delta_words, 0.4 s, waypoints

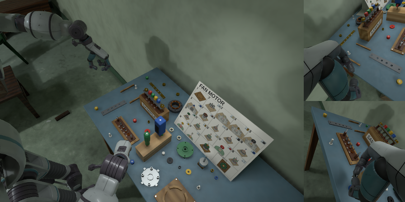R -148 922 374, 2 100 4, 14 -5 99, 0, tips 24 43 133, 27 71 135, 9 54 87. L -334 813 883, -19 95 -24, -98 -20 -4, 8, tips 24 -38 133, 26 -78 135, 9 -54 93. Base. Camera 999, -1 79 62, 100 2 0

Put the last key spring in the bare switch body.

R left 4 up 5 away 89 tipaway 1 cw 25t500501500i500499500m500500500 L down 1 tipaway 0 open 1i500500500m499500500 B500500500
